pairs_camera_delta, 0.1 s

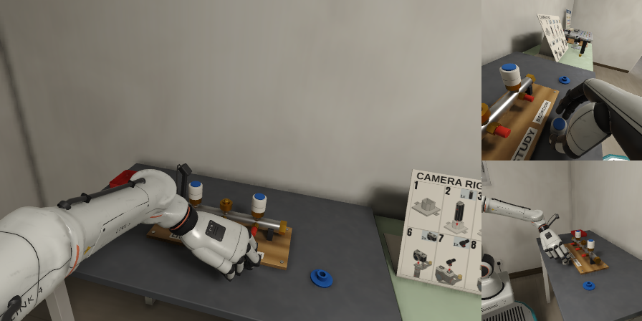R -26 239 755, 5 64 77, 96 17 -20, 45, tips 21 33 177, 34 101 178, 9 99 178, -14 57 94, -30 55 85. Base. Camera 595, 8 -89 -44

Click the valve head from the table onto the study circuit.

position x=-1 y=+13 z=+6 rotation rx=+0.0 ry=+0.1 rz=-0.1 grip=-7 thumb thumb_x=+0 thumb_y=+3 thumb_z=+0 index index_x=+0 index_y=-4 index_z=+1 middle middle_x=+0 middle_y=-5 middle_z=+0 ring ring_x=+0 ring_y=+0 ring_z=+0 little little_x=+0 little_y=+0 little_z=+0 | base forward=+0 left=+0 turn_left=+0.0
